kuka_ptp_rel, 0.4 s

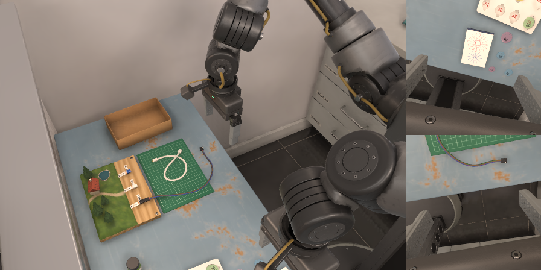R joints -10 125 5 133 -61 20 143, 337 -464 162, 0 0 -100, 0 -100 0, 110. L joints 138 -13 -122 92 -43 45 -159, 451 -71 223, 0 0 -100, 0 -100 0, 110. Torso joints 643. Camera 677 57 807, -32 -59 -74, -87 50 -1

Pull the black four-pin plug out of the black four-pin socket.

R: PTP_REL {A1 -2.00, A2 0.51, A3 1.11, A4 -0.68, A5 0.85, A6 -0.84, A7 0.45}
R: GRIP(70.0)
L: PTP_REL {A1 0.02, A2 0.08, A3 0.02, A4 0.11, A5 0.02, A6 -0.05, A7 0.02}
